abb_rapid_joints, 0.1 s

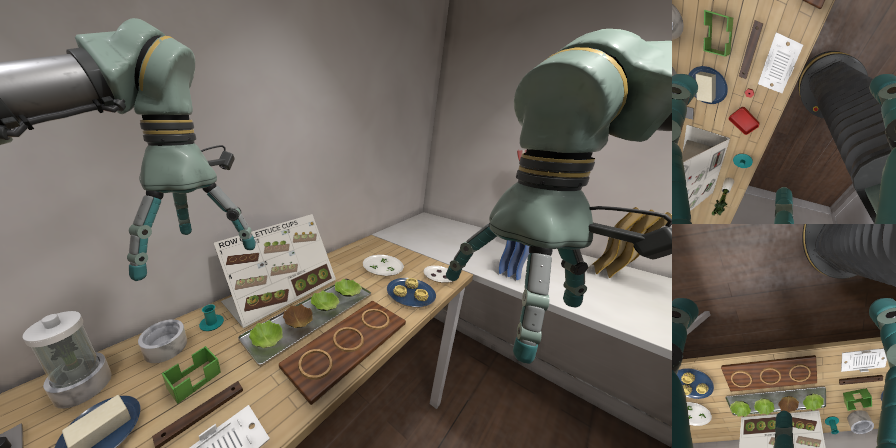R joints -28 134 58 109 -86 116 104, 373 -257 1302, 0 0 -100, 0 100 0, 142, tips 0 -82 147, 71 41 147, -71 41 147. L joints 131 26 -104 73 -106 133 -92, 509 172 1335, 0 0 -100, 0 -100 0, 142, tips 0 82 147, 71 -41 147, -71 -41 147. Torso joints 442. Base. Head -5 21. Camera 120 -10 1516, 92 -9 -37, -10 -100 0
T_ROB_R: MoveAbsJ [-28.2,133.7,58.5,109.2,-86.2,115.8,104.3], vmax, fine, tool0;
T_ROB_R: g_MoveTo 142.1;
T_ROB_R: Set_thumb [0.0,-81.8,146.7];
T_ROB_R: Set_index [70.7,40.8,146.7];
T_ROB_R: Set_middle [-70.7,40.8,146.7];
T_ROB_L: MoveAbsJ [130.6,25.8,-103.6,72.8,-105.9,133.4,-92.0], vmax, fine, tool0;
T_ROB_L: g_MoveTo 142.1;
T_ROB_L: Set_thumb [0.0,82.0,146.6];
T_ROB_L: Set_index [71.1,-41.0,146.5];
T_ROB_L: Set_middle [-71.1,-41.0,146.5];
Set_torso [442.2];
Set_base [0.0,0.0,0.0];
Set_head [-5.5,21.5];

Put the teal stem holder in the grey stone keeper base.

T_ROB_R: MoveAbsJ [-28.1,133.6,58.5,109.3,-86.2,115.8,104.3], vmax, fine, tool0;
T_ROB_L: MoveAbsJ [130.7,25.8,-103.5,73.0,-105.9,133.3,-91.8], vmax, fine, tool0;
Set_base [39.8,-5.7,-3.7];
